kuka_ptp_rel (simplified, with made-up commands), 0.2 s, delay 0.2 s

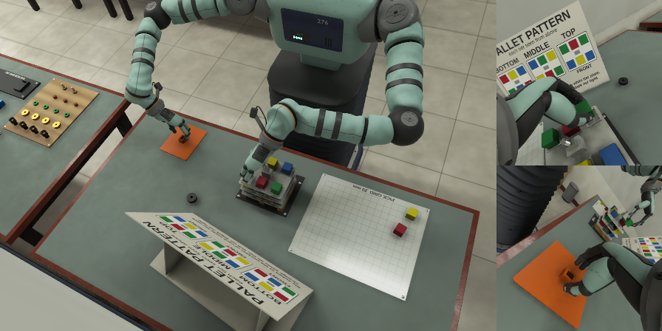R joints 38 79 -40 94 139 -76 -56, 447 -340 37, 0 0 -100, 6 100 0, 38, tips 12 13 105, 18 64 105, 3 64 105. L joints 78 38 -63 103 67 -83 113, 548 -23 131, -1 -37 -93, -100 1 1, 20, tips 13 -22 104, 17 -54 105, 4 -55 105. Torso joints 205. Base. Camera 1018 314 1008, -46 -32 -83, -44 89 -11

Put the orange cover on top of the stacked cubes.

R: PTP_REL {A1 0.00, A2 -0.03, A3 0.00, A4 -0.09, A5 0.04, A6 -0.05, A7 -0.05}
R: GRIP(38.6)
L: PTP_REL {A1 -0.07, A2 -0.11, A3 -0.05, A4 -0.14, A5 -0.15, A6 0.08, A7 -0.04}
L: GRIP(5.1)
L: SET_thumb({thumb_x -0.3, thumb_y -1.2, thumb_z -0.4})
